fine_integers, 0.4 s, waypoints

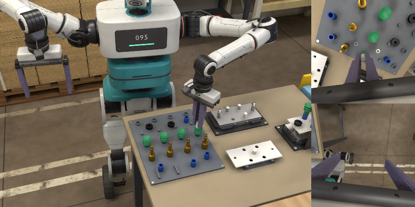R 370 -348 256, 0 0 -100, 0 -100 0, 128. L 415 177 77, 1 -1 -100, -76 -64 0, 12. Base. Camera 1365 -159 991, -76 14 -64, 17 99 1
36997,-34821,25582,-31390,-8,9,12800,41472,17670,7709,28452,-13217,142,1243,0,0,0

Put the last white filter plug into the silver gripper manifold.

36983,-34832,25570,-31410,-7,4,12800,37650,29729,7660,28481,-13239,10,0,-6,-7,0
